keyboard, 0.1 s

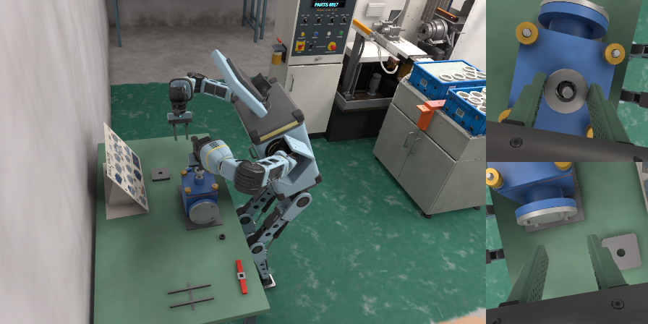R -215 1086 1496, 12 91 -39, -96 0 -27, 43. L -114 1123 1315, -12 91 39, 96 1 27, 45. Base. Camera 1357, 5 63 78, 100 -8 0

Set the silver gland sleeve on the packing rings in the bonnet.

L> f7 x10
